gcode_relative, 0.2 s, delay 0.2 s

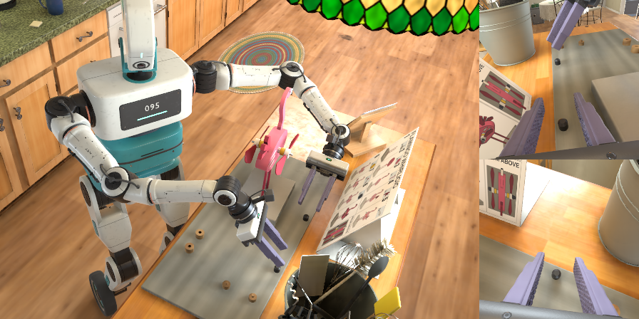R 687 116 88, 45 45 -77, 70 -71 0, 47. L 575 319 79, 44 -78 -44, -87 -49 0, 48. Base. Camera 1256 -513 1148, -59 47 -66, 55 83 9

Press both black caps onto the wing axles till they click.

T1 G91 G1 X-0.5 Y0.1 Z0.1 A-0.1 B0.4 C-0.2 S47.2
T2 G91 G1 X0.2 Y0.2 Z-0.4
